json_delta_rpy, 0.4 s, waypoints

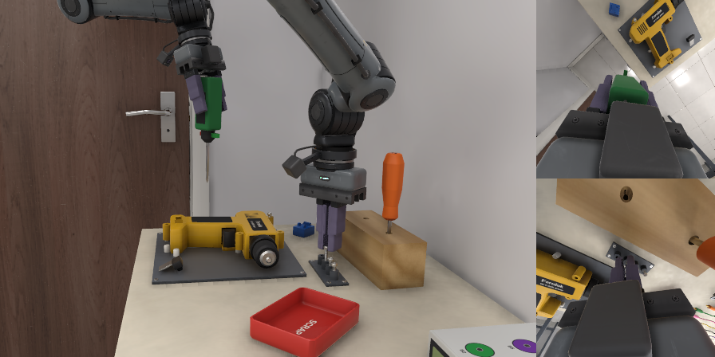R 369 -129 42, 0 0 -100, 67 -74 0, 8. L 197 172 240, 20 -26 -95, -76 -65 1, 46. Base. Camera 126 -878 297, 18 96 -19, 98 -18 2

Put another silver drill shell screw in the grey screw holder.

{"right": {"position": {"x": -0.4, "y": 0.4, "z": -6.5}, "grip": 0.00}, "left": {"position": {"x": -0.1, "y": 0.2, "z": 0.8}, "rotation": {"roll": -0.1, "pitch": -0.1, "yaw": -0.1}, "grip": 0.39}, "base": {"forward": -0.1, "left": 0.0, "turn_left": 0.0}}
